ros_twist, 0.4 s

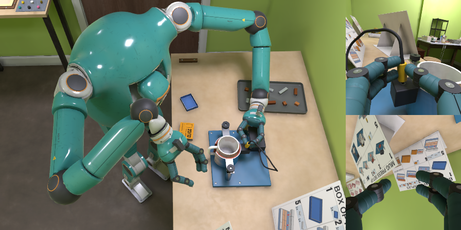R 510 -171 376, 70 9 -71, -14 99 -1, 36, tips 0 -27 146, 12 26 147, -12 26 147. L 499 154 123, 42 -90 5, -90 -42 6, 6, tips 0 10 144, 12 -12 146, -12 -14 147. Base. Camera 742 -474 1262, -39 38 -84, 71 70 -2

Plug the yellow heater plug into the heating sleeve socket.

right_twist: {linear: {x: 0.000, y: 0.000, z: 0.000}, angular: {x: 0.00, y: 0.00, z: 0.00}}
right_gripper: {position: 0.036}
right_thumb: {thumb_x: 0.000, thumb_y: 0.000, thumb_z: 0.000}
right_index: {index_x: 0.000, index_y: 0.000, index_z: 0.000}
right_middle: {middle_x: 0.000, middle_y: 0.000, middle_z: 0.000}
left_twist: {linear: {x: 0.001, y: 0.000, z: 0.010}, angular: {x: 0.00, y: 0.00, z: 0.00}}
left_gripper: {position: 0.000}
left_thumb: {thumb_x: 0.000, thumb_y: 0.000, thumb_z: 0.000}
left_index: {index_x: 0.000, index_y: 0.000, index_z: 0.000}
left_middle: {middle_x: 0.000, middle_y: 0.000, middle_z: 0.000}
cmd_vel: {linear: {x: 0.000, y: 0.000}, angular: {z: 0.000}}
